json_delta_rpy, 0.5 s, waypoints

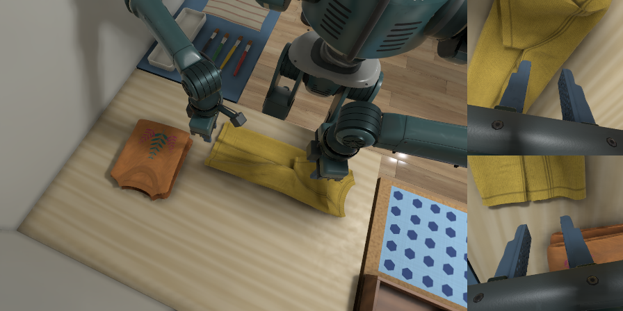R 370 -259 113, -1 0 -100, 99 12 -1, 34. L 372 27 143, 0 0 -100, 95 30 0, 32. Base. Camera 628 -90 684, -35 -13 -93, -39 92 1

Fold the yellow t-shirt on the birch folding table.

{"right": {"position": {"x": 6.8, "y": 18.9, "z": -55.7}, "rotation": {"roll": 0.1, "pitch": -0.1, "yaw": -7.0}, "grip": 0.28}, "left": {"position": {"x": -83.7, "y": 40.6, "z": -76.1}, "rotation": {"roll": 0.0, "pitch": 0.1, "yaw": 2.6}}, "base": {"forward": -0.2, "left": 0.1, "turn_left": 0.0}}
